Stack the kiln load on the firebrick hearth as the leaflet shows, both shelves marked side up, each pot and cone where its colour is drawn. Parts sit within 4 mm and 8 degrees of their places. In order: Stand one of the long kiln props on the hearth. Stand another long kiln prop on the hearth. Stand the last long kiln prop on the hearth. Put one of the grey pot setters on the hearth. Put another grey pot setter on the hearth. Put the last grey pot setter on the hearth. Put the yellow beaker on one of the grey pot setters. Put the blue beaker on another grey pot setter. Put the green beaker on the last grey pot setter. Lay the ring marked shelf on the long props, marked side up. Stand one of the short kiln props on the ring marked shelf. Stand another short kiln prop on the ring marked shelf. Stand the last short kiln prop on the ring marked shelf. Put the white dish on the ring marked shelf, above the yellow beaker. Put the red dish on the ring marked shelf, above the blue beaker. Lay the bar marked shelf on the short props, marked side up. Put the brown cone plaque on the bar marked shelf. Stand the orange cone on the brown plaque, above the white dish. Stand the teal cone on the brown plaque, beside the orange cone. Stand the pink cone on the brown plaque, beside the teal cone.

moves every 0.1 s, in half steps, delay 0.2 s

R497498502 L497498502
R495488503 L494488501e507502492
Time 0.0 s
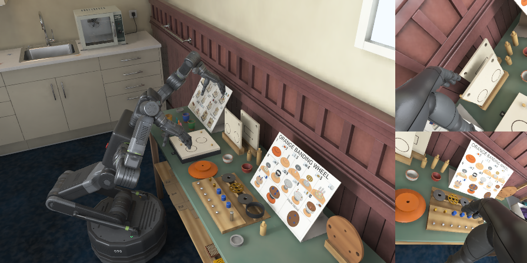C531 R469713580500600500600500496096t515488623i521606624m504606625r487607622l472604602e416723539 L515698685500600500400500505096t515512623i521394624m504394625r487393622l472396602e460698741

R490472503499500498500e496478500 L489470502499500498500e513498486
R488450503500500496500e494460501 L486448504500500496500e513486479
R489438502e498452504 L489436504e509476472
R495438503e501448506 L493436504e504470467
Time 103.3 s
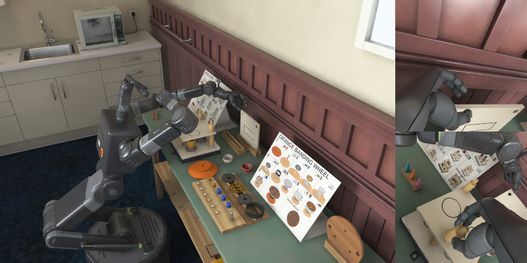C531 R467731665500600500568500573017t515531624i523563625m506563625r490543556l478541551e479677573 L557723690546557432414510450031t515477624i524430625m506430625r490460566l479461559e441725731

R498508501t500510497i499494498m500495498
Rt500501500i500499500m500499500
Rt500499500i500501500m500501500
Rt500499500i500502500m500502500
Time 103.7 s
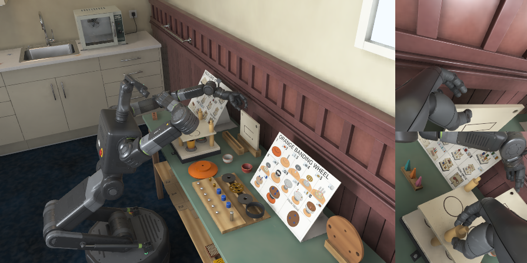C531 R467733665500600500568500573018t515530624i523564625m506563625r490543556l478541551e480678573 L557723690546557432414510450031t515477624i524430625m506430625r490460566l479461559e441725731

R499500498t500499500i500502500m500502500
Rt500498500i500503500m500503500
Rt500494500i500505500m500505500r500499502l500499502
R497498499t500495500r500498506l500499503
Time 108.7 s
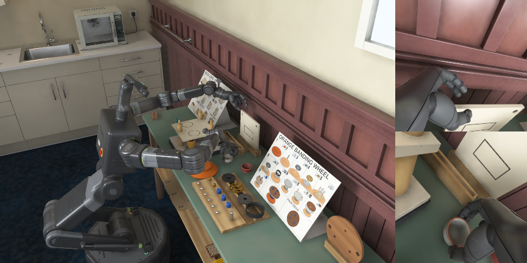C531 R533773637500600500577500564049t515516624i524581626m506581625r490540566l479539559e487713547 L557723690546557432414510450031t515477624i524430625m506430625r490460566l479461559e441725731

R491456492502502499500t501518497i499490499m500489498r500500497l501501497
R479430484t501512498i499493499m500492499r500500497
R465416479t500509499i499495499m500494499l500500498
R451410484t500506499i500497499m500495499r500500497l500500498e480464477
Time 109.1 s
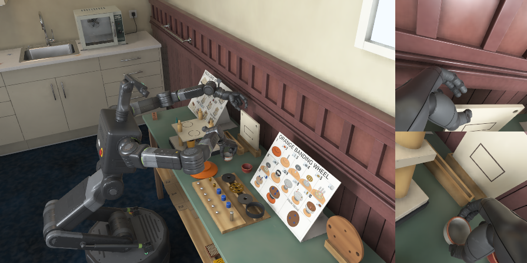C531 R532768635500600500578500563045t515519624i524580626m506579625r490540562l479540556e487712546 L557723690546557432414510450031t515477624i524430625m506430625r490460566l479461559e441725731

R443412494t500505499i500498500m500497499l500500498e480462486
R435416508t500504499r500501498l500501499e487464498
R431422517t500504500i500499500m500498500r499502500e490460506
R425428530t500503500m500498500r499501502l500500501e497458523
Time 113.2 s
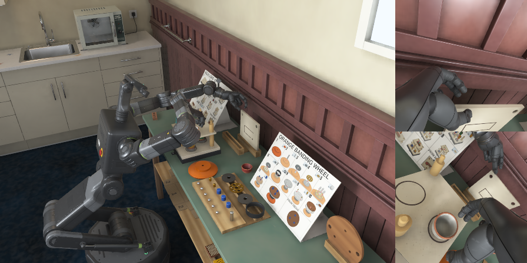C531 R490732650501600497578501563067t515506625i523588625m506588625r490540566l479539560e481685559 L557723690546556432414510450031t515477624i524430625m506430625r490460566l479461559e441725731

R574530424500504500500e490554427
R582534429500506500500e490552439
R587532438502506499500e491546452
R590534443502504499500
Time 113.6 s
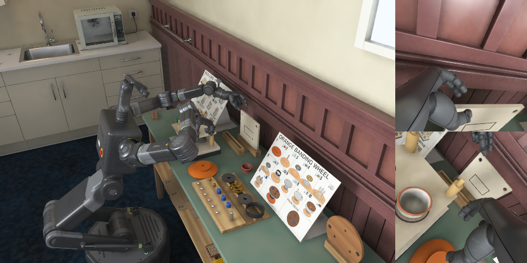C531 R503737635500600498580501561068t515505625i523589625m506589625r490540566l479539560e479694543 L557723690546557432414510450031t515477624i524430625m506430625r490460566l479461559e441725731

R591536449502504499500
R596538454500506500500
R597538460500506500500
R598538461502506499500
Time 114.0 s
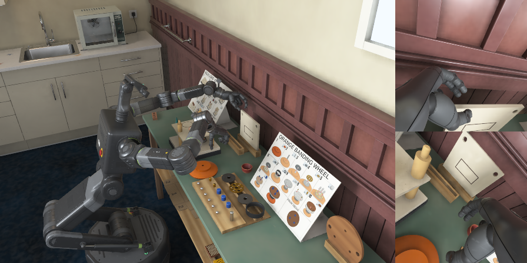C531 R521745624500600499581501558068t515505625i523589625m506589625r490540566l479539560e477703535 L557723690546557432414510450031t515477624i524430625m506430625r490460566l479461559e441725731

R596542467
R596546470501506497500
R586548477e521516525
R573550483501504497500e520512526
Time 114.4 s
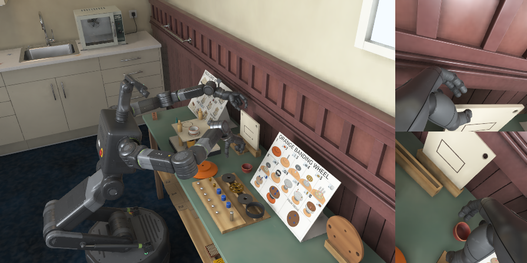C531 R541753616499600500583501555068t515505625i523589625m506589625r490540566l479539560e479709535 L557723690546557432414510450031t515477624i524430625m506430625r490460566l479461559e441725731

R551544491e518514522
R530538496
R513528499
hold
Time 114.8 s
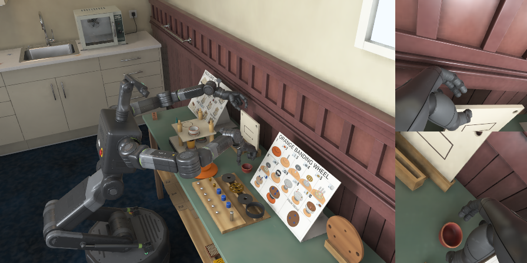C531 R555763613500600500585500553068t515505625i523589625m506589625r490540566l479539560e483711539 L557723690546557432414510450031t515477624i524430625m506430625r490460566l479461559e441725731

hold
hold
hold
hold
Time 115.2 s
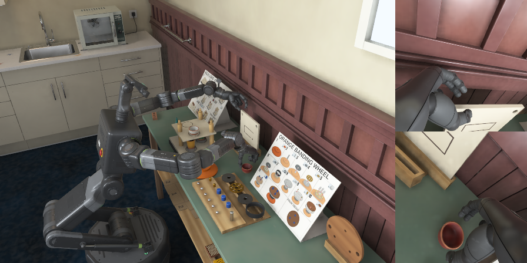C531 R556766613500600500585500553068t515505625i523589625m506589625r490540566l479539560e484713540 L557723690546557432414510450031t515477624i524430625m506430625r490460566l479461559e441725731

hold
R497496502
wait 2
R498508501i500498500m500499500
R498522501501502502500t500502500m500498500
R498532501t501514499i500492500m500493499r500501498l500500498
R497530502t500503500i500496500m500496500r500501500l501500500
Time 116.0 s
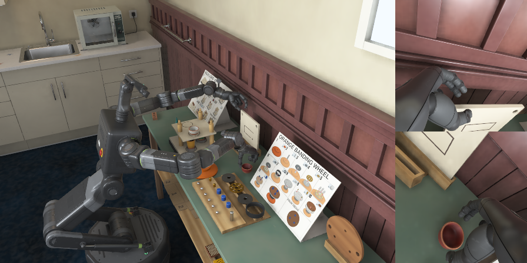C531 R556766613501600500585499553068t515505625i523589625m506589625r490540566l479539560e484713540 L557723690546557432414510450031t515477624i524430625m506430625r490460566l479461559e441725731

R497520502t500503500i500495500m500495500l501500500
R497510502t500499500i500499500m500499500r500500501l500500501
R498502501t501513499i500494500m500495500r500500499l500500499
Rt500501500i500498500m500498500r500499500l500500501
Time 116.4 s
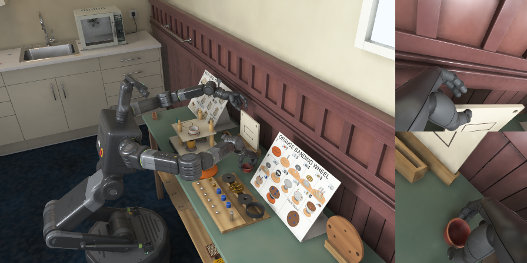C531 R556772613500600500585500553057t515511625i523583625m506583625r490541566l479539559e484716540 L557723690546557432414510450031t515477624i524430625m506430625r490460566l479461559e441725731

Rt500505500i500496500m500496500l501500500
Rt500512499i500493500m500493499r500500497l500501498
Rt501517497i500492499m500492498r500500497l501500497
R496486500t501512498i500495499m500495499r500500497
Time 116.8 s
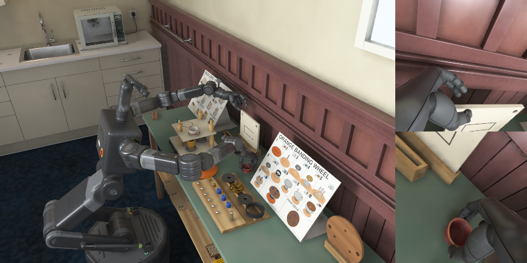C531 R556773613500600500585500552049t515515625i523579625m506580625r490540566l479539560e484716540 L557723690546557432414510450031t515477624i524430625m506430625r490460566l479461559e441725731

R491464501497498499500t501510498i499494499m500494499r500500497l501500498
R479440503t500507499i499495500m500495500l500500498
R459424505t500505500i499496500m500496500r500500497l500500498
R442416511t500504500i500497500m500497500r500501498l500500498
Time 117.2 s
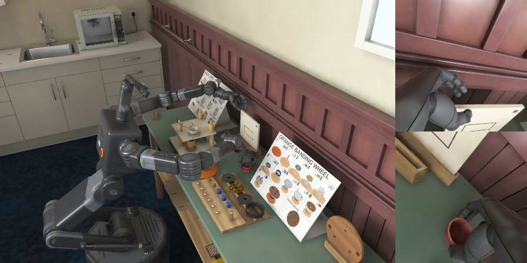C531 R555769613500600500585500553047t515516624i524579625m506579625r490540562l479539556e484715540 L558723690546557432414510450031t515477624i524430625m506430625r490460566l479461559e441725731

R427414517t501503500i500498500m500498500l500501499e481464483
R416416526r500501500l500501500
R410420532t501503500i500499500r500501502l500500502
R409426539
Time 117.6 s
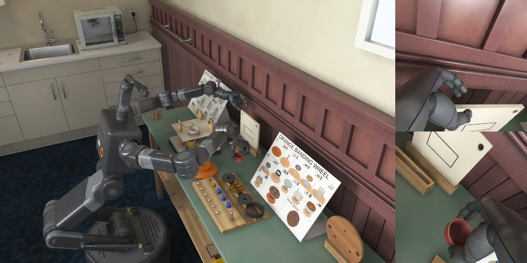C531 R544754615500600499585500553049t515515625i524578626m506579626r490541560l479540554e481710536 L557723690546557432414510450031t515477624i524430625m506430625r490460566l479461559e441725731

R409430546t500502500r500500503l500499502
R408436553m500499500
R407442559l500500502e502454531
R410448564r500500501e504448542
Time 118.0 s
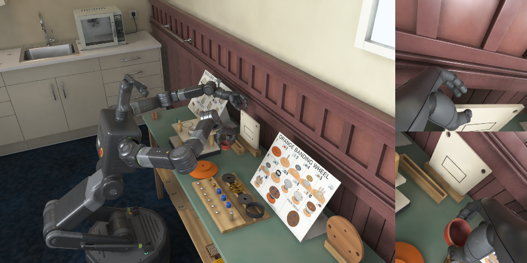C531 R526740623500600499585500553049t516514625i524579626m506579626r490541562l478539556e478703536 L557723690546557432414510450031t515477624i524430625m506430625r490460566l479461559e441725731

R411452570m500499499
R413456576
R414462583r500500501
R419470587e506446582
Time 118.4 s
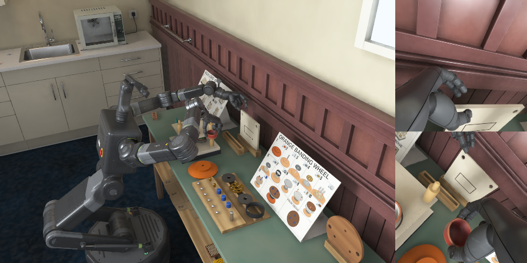C531 R509730636500600499585500553049t516514625i524579626m506579626r490541564l478540558e479693543 L557723690546557432414510450031t515477624i524430625m506430625r490460566l479461559e441725731

R422476592e502446591
R427484593e500452595
R433492595
R439500594
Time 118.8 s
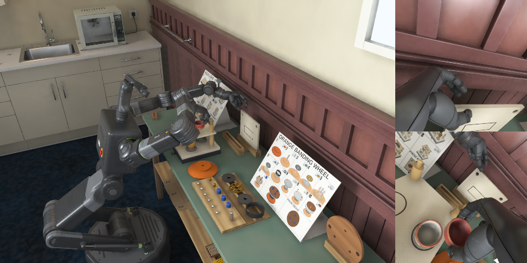C531 R493725653500600499585501553049t516514625i524579626m506579625r490541564l478540558e480683559 L557723690546557432414510450031t515477624i524430625m506430625r490460566l479461559e441725731

R445508592
R453518585
R462528578e492494586
R471536561
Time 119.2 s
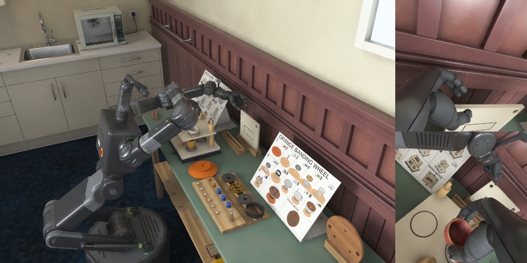C531 R482726672500600499585501553049t516514625i524579626m506579625r490541564l478540558e479676579 L557723690546557432414510450031t515477624i524430625m506430625r490460566l479461559e441725731

R482538541
R489530520
hold
hold
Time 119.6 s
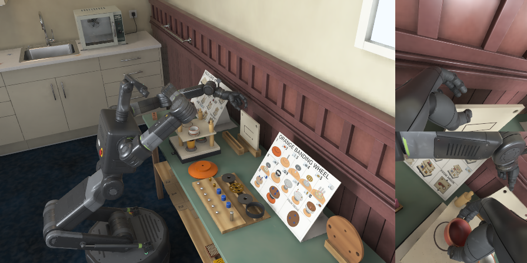C531 R477733683500600499585501553049t516514625i524579626m506579625r490541564l478540558e478676593 L557723691546556432414510450031t515477624i524430625m506430625r490460566l479461559e441725731

hold
hold
R499498498
hold
R501500497
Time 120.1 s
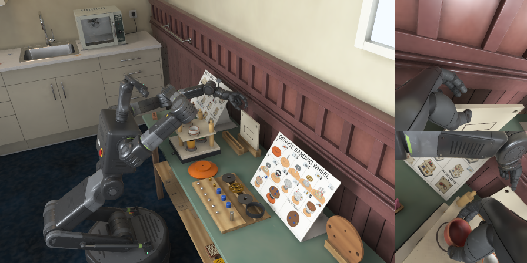C531 R477734684500600499585501553049t516514625i524579626m506579625r490541564l478540558e478676595 L557723691546556432414510450031t515477624i524430625m506430625r490460566l479461559e441725731

hold
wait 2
R496504498503500501500
R496510498
R496514498
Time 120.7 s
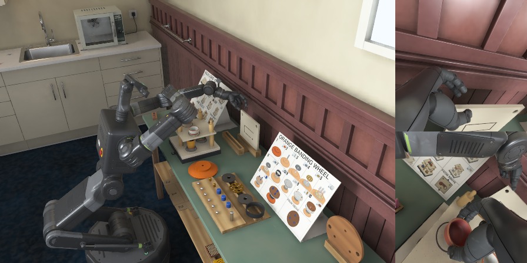C531 R477734684500600499585501553049t516514625i524579626m506579625r490541564l478540558e478677594 L557723691546556432414510450031t515477624i524430625m506430625r490460566l479461559e441725731

R499512498
R499508498
R499504498t500501500i500499500
R497502499m500499500
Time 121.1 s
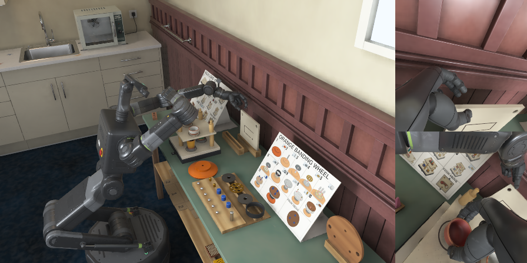C531 R477737683499600500585500553049t516514625i524579626m506579625r490541564l478540558e479678594 L557723691546556432414510450031t515477624i524430625m506430625r490460566l479461559e441725731

R497502499t500499500i500501500m500501500
Rt500499500i500502500m500502500
Rt500498500i500503500m500503500
Rt500497500i500503500m500503500
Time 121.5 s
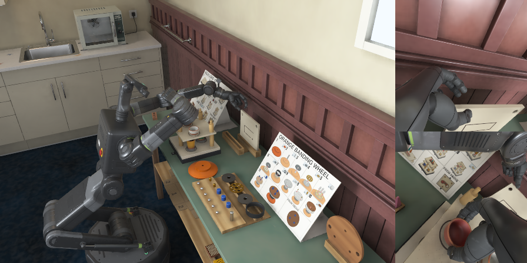C531 R477738684499600500585500553051t516513625i524579626m506580625r490541564l478540558e480678595 L557723690546556432414510450031t515477624i524430625m506430625r490460566l479461559e441725731

Rt500494500i500507500m500506500
Rr500500501l500500501
hold
R499492498r500499501
R498472497501500502500
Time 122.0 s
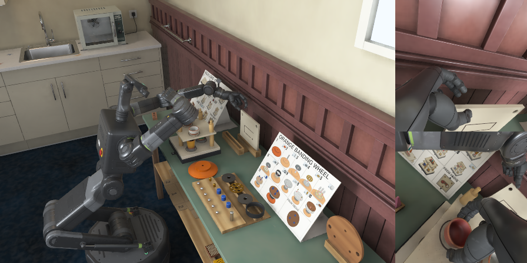C531 R477738684499600500585500553062t516508625i524586626m506586625r491541565l478540558e480678595 L557723691546556432414510450031t515477624i524430625m506430625r490460566l479461559e441725731

R501450495
R509436492t499500500
R520438486
R537444476l501499501
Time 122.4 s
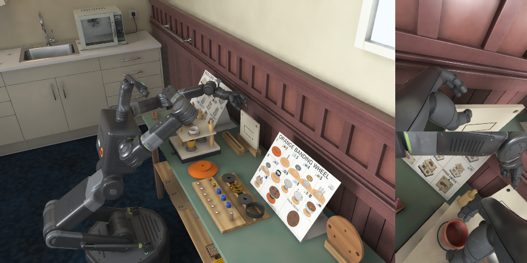C531 R477734683499600501585501553065t516507625i524587626m506587625r491540566l478540559e479677593 L557723691546556432414510450031t515477624i524430625m506430625r490460566l479461559e441725731

R552454465t500502500i500497500m500497500
R569464455t500508500i500492500m500491500e509508448
R577476450t500511500i500489500m500488500
R588484444t500510500i500489500m500488500
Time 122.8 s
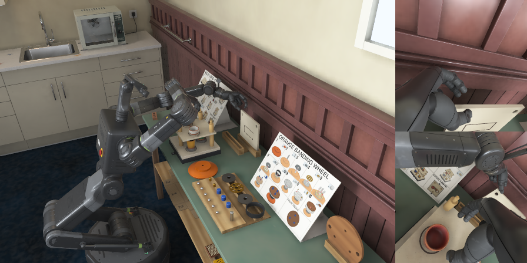C531 R483723679499600501585501553064t515507625i524587626m506586625r491540566l479539560e479676587 L557723691546556432414510450031t515477624i524430625m506430625r490460566l479461559e441725731

R597492441503500501500t500510500m500495500
R603498438508502502500t500503500i500494500m500495500
R603504435517504506500t500503500i500496500
R602508433531508510500t500504499i499497499e516558417
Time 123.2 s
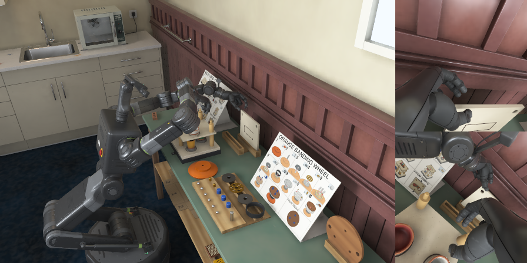C531 R501719669498600501585501553039t515519625i524574626m506573625r491540566l479539560e482680576 L557723690546556432414510450031t515477624i524430625m506430625r490460566l479461559e441725731

R604512432542512513500t501517496i499491498m500492498r499501498l500501498
R602516433548512514500t500505499i500497499m500498499r499500500l500501500
R603520435549512516500t501511497i500494499m500494498r500500498l500501498
R605522439549512516500t499492502i500505501m500504501r500500501l500500501
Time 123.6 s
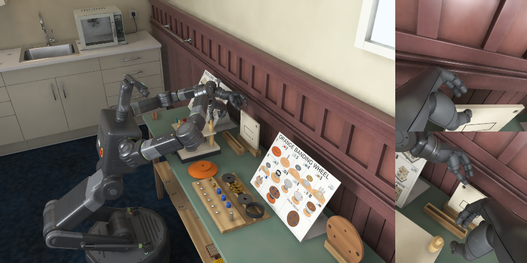C531 R521721657492598520587497549027t515526624i523568625m506569625r490540565l479539559e485691559 L557723690546557432414510450031t515477624i524430625m506430625r490460566l479461559e441725731

R605526441550512517500r500500501
R603528442550512517500i500505501
R602532445549514516500
R604536451549514516500
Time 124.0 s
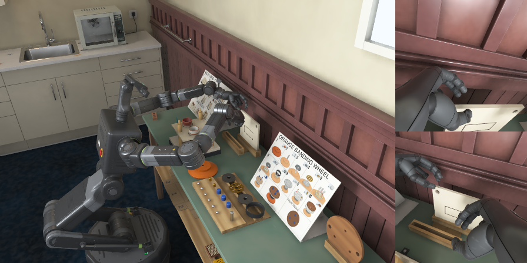C531 R542725645484584551591492540026t515527624i523568625m506568625r490540565l479539559e486707546 L557723690546557432414510450031t515477624i524430625m506430625r490460566l479461559e441725731

R601540459547512517500
R591540473543510514500
R578540487537510511500
R557540506526508508500
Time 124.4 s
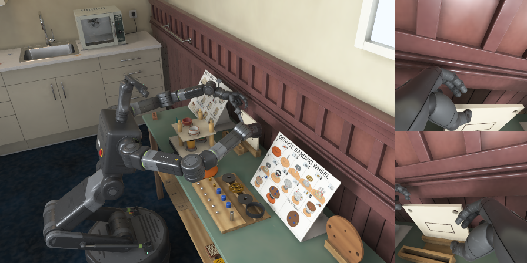C531 R563732636481561577595492530031t514523625i523570625m506570625r490540566l479539560e488722545 L557723690546557432414510450031t515477624i524430625m506430625r490460566l479461559e441725731

R538536522516506504500
R517530534510504501500
R504522535505502501500
R498510524e507504519
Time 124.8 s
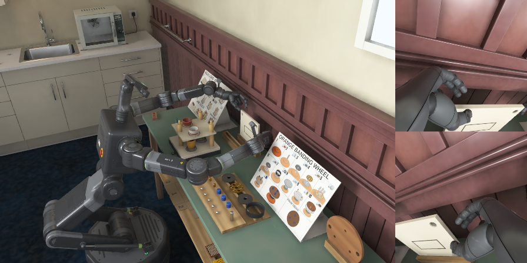C531 R576739636482544588597493523031t514523625i523570625m506570625r490540566l479539560e491732553 L557723690546557432414510450031t515477624i524430625m506430625r490460566l479461559e441725731

Re503496510
hold
hold
hold
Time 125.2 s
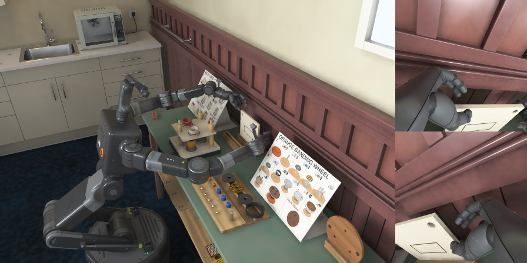C531 R577743641482541589597493522031t514523625i523570625m506570625r490540566l479539560e492734557 L557723690546557432414509450031t515477624i524430625m506430625r490460566l479461559e441725731

hold
R497498502
R493496504
hold
hold
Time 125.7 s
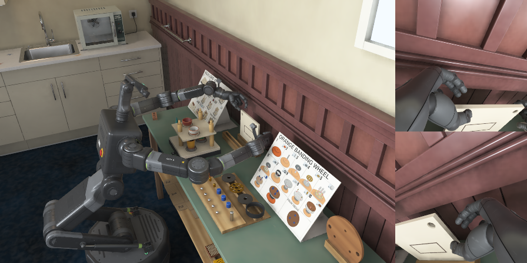C531 R577743641482541589597493522031t514523625i523570625m506570625r490540566l479539560e492733557 L557723690546557432414510450031t515477624i524430625m506430625r490460566l479461559e441725731

hold
R497500506 L497512502
R495502512 L497532502
R490506519499500498500 L497558502
R486508524 L497576499
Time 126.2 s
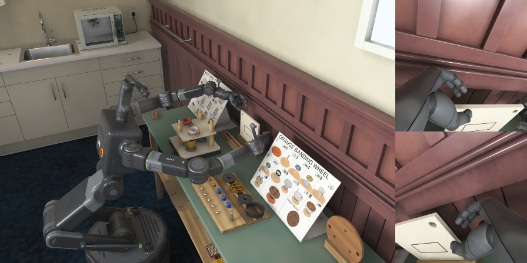C531 R577743642482541589597493522031t514523625i523570625m506570625r490540566l479539560e492733556 L557724690546557432414510450031t515477624i524430625m506430625r490460566l479461559e441725731

R486510527 L497584499
R487508526t501504500i500498500m500498500 L496582500t500498500i500502500m500503500e494542501
R489506520t501505500i500496500m500496500 L496564500t500496500i500504500m500505500e494530501
R491502512i500496500m500496500 L496540500i500504500
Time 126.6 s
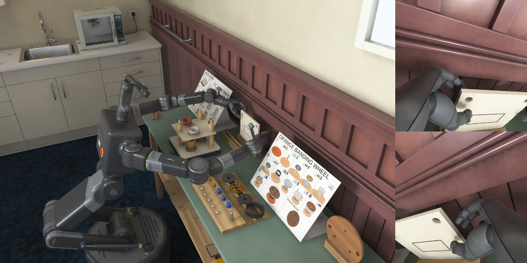C531 R575745646483542589597493522031t514523625i523570625m506570625r490540566l479539560e492734557 L558738690546557432414510450031t515477624i524430625m506430625r490460566l479461559e440734733

R494502506t500505499i500499500m500499500 L497518499t500496500i500503500
Rt501516495i499493498m500494497r500500498l500500498 L498504501t500496499m500502499
Rt500504499i500498500m500498500r500501500l501500500 Lt501486496i499507498m500508497r500500497l500500498
Rt501509498i500495499m500495499r500500498l501500498 Lt500498500i500503500m500503500r499500500l500500501
